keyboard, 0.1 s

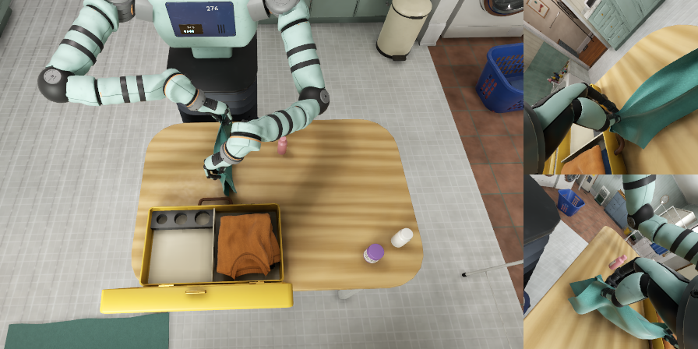R -121 882 645, 10 99 0, 99 -10 -13, 0, tips 14 36 102, 18 49 105, 5 47 104. L -119 877 455, 7 100 0, 98 -7 18, 0, tips 14 -36 103, 18 -45 105, 2 -42 103. Base. Camera 981, 0 89 46, 100 -1 0

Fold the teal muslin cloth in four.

R> a6 f3 l1 L> a6 f4 l1
